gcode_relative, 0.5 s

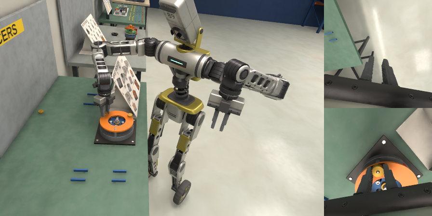R 425 -210 95, 0 0 -100, -100 -9 0, 25. L 431 384 353, 12 3 -99, -24 97 0, 20. Base. Camera 1076 530 824, -71 -42 -56, -58 81 12

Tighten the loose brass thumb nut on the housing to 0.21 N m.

T1 G91 G1 X0.3 Y0.5 Z-0.3 A-0.1 B-0.1 C14.6 S40.3
